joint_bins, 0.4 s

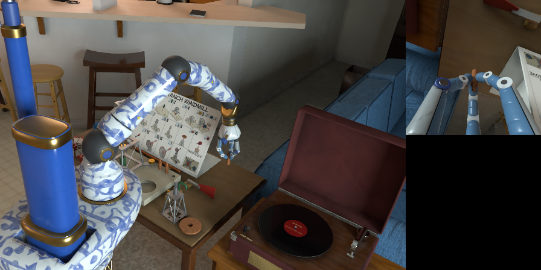R joints 32 46 5 83 -12 50 -87, 534 -287 127, -1 -11 -99, 41 91 -11, 8, tips 0 -10 146, 12 7 146, -11 6 146. Torso joints 538. Base. Camera -779 -643 1009, 81 30 -51, 39 -92 8

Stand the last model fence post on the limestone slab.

114 84 127 206 125 96 151 0 128 128 128 128 128 128 128 128 128 128 128 128 128
